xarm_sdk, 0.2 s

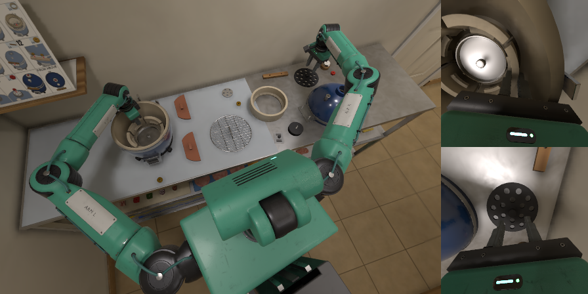R 591 -773 77, 0 0 -100, 100 -1 0, 42. L 715 191 99, 2 0 -100, 97 23 2, 13. Base. Camera 63 87 940, 37 -19 -91, -48 -87 -1
right.set_servo_cartesian([591.0, -773.4, 77.2, 179.7, -0.3, 89.6])
right.set_gripper_position(324)
left.set_servo_cartesian([715.4, 191.3, 99.1, 179.1, 0.3, 103.4])
left.set_gripper_position(102)
base.move(0.0, 0.0, 0.0)

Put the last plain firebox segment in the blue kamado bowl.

right.set_servo_cartesian([589.4, -771.6, 64.3, 179.7, -0.2, 89.6])
left.set_servo_cartesian([715.3, 191.2, 99.8, 179.2, 0.3, 103.4])
left.set_gripper_position(0)
base.move(0.1, 0.1, 0.0)
